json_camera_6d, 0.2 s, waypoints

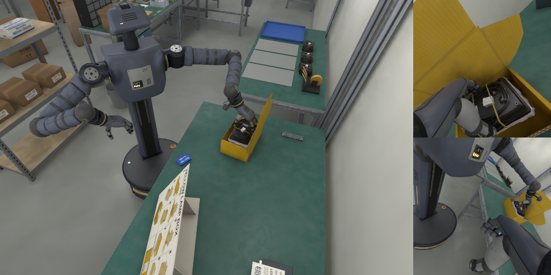R -419 -20 1129, -2 69 72, 76 -46 46, 68, tips 15 5 124, 21 88 125, 4 88 125, -12 89 121, -27 87 110. L 202 -52 1262, -2 69 73, -89 -35 31, 84, tips 15 2 125, 21 -96 126, 4 -96 126, -12 -95 122, -28 -94 107. Base. Camera 1797, 2 -69 -72
{"right": {"position": [-0.419, -0.020, 1.129], "rotation": [-0.652, -0.558, 0.513, 0.758, -0.458, 0.465], "gripper": 0.068, "thumb": [0.015, 0.005, 0.124], "index": [0.021, 0.088, 0.125], "middle": [0.004, 0.088, 0.125], "ring": [-0.012, 0.089, 0.121], "little": [-0.027, 0.087, 0.110]}, "left": {"position": [0.202, -0.052, 1.262], "rotation": [-0.463, 0.638, -0.615, -0.886, -0.349, 0.305], "gripper": 0.084, "thumb": [0.015, 0.002, 0.125], "index": [0.021, -0.096, 0.126], "middle": [0.004, -0.096, 0.126], "ring": [-0.012, -0.095, 0.122], "little": [-0.028, -0.094, 0.107]}, "base": [0.000, 0.000, 0.000]}

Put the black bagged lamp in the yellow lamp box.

{"right": {"position": [-0.419, -0.021, 1.130], "rotation": [-0.652, -0.558, 0.514, 0.758, -0.458, 0.465], "gripper": 0.068, "thumb": [0.015, 0.005, 0.124], "index": [0.021, 0.088, 0.125], "middle": [0.004, 0.088, 0.125], "ring": [-0.012, 0.089, 0.121], "little": [-0.027, 0.091, 0.108]}, "left": {"position": [0.201, -0.030, 1.286], "rotation": [-0.462, 0.637, -0.617, -0.887, -0.346, 0.306], "gripper": 0.069, "thumb": [0.014, -0.031, 0.124], "index": [0.021, -0.078, 0.127], "middle": [0.004, -0.085, 0.125], "ring": [-0.012, -0.088, 0.122], "little": [-0.028, -0.095, 0.107]}, "base": [0.000, 0.000, 0.000]}
